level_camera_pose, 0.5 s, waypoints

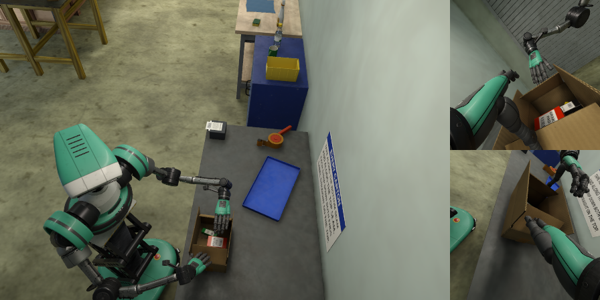R -106 1524 526, -5 99 -10, 46 11 88, 29, tips 55 104 74, 27 143 97, 4 152 104, -18 145 98, -39 120 88. L 8 1470 742, -7 82 -57, 9 58 81, 96, tips 15 37 106, 21 -129 107, 4 -130 108, -13 -131 104, -31 -125 83. Base. Camera 2457, 2 76 65, 100 -3 0
R473881381495599490546511588029t500500500i500500500m500500500r500500500l500500500 L502868436493582443509558581096t500500500i500500500m500500500r500500500l500500500 B500500500

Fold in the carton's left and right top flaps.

R474888388495599490545512589031m501506492l499502497 L501878428493582442509558581096t499499501
